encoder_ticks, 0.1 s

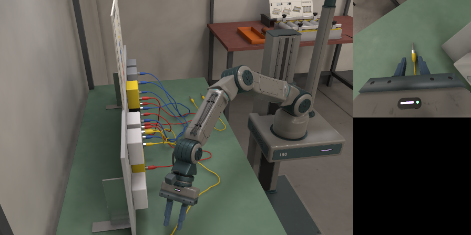R joints 71 57 34 64 -23 33 -13, 554 -596 56, 50 -29 -82, -51 -86 -1, 32. Torso joints 414. Base. Camera 1192 -649 821, -85 10 -52, 13 99 -2
2856,2700,2437,2774,1791,2420,1904,32,414,0,0,2048

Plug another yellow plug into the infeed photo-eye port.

2827,2753,2425,2699,1787,2432,1902,32,414,0,0,2048
